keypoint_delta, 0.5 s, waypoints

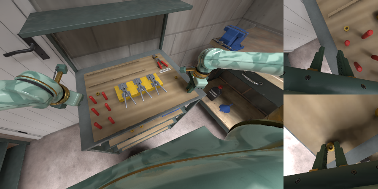R 280 449 337, -1 100 0, 1 0 100, 18. L -295 361 226, -21 87 45, 93 32 -19, 30. Base. Camera 482, 0 83 56, 100 0 0

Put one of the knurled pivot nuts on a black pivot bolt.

R377456532513500523491499481 L500500500
